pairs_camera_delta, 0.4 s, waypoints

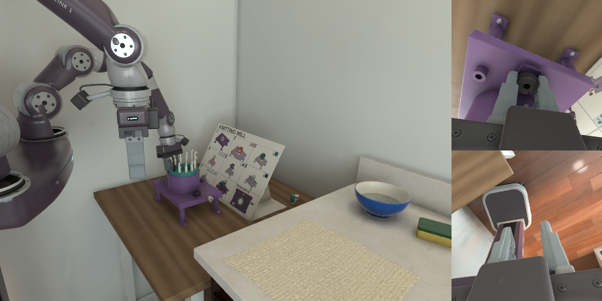R -171 33 590, -2 95 32, 27 31 -91, 36. L -217 91 1256, 11 97 21, 66 -23 71, 25. Base. Camera 599, 1 -95 -32

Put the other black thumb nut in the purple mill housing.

R: position x=+0 y=+0 z=+0 | L: position x=-2 y=+0 z=+0 rotation rx=-0.6 ry=+41.2 rz=+14.0 grip=-25 | base forward=+0 left=+0 turn_left=+0.0
